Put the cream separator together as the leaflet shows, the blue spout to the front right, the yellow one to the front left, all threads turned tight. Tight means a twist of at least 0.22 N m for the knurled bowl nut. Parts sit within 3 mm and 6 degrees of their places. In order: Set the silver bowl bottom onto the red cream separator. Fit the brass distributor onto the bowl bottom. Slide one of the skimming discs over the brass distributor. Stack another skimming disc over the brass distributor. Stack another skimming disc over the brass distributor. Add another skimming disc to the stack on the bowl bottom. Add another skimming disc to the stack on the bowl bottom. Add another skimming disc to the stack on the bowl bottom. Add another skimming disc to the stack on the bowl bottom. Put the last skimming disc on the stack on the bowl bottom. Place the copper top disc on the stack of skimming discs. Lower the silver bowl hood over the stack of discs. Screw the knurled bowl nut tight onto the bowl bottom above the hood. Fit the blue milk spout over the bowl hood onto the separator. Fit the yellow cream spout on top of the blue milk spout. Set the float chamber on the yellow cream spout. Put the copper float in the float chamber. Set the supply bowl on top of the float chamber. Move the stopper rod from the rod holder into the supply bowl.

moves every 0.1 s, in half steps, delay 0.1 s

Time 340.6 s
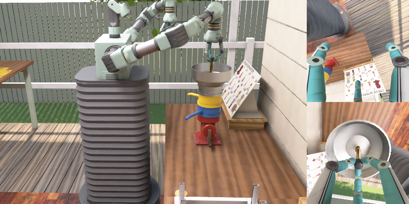C521 R572598654500600500404500530016t500485646i515509646m487507646e522560608 L523588776500600500489500599142t500582647i570460647m429459647e484559826

R497510497
R497512497
R497512497
R496512498
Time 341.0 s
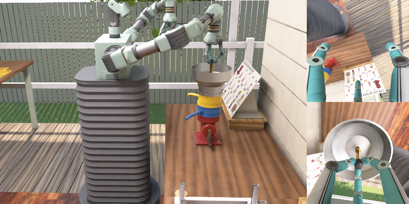C521 R572601654500600500404500530016t500485646i515509646m487508646e522562607 L523588776500600500489500599142t500582647i570460647m429459647e484559826

R496510498
hold
hold
hold
